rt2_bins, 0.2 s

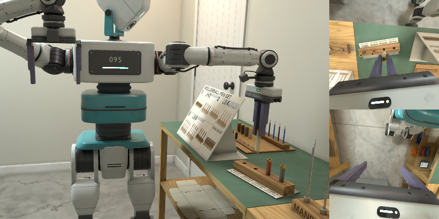R 350 -200 351, 0 0 -100, 0 100 0, 128. L 417 495 179, 0 0 -100, -96 -28 0, 15. Base. Camera 1437 -66 486, -96 20 -21, 20 98 3

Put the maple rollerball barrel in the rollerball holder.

0 128 128 128 128 128 128 0 128 128 124 128 128 128 254 128 128 128
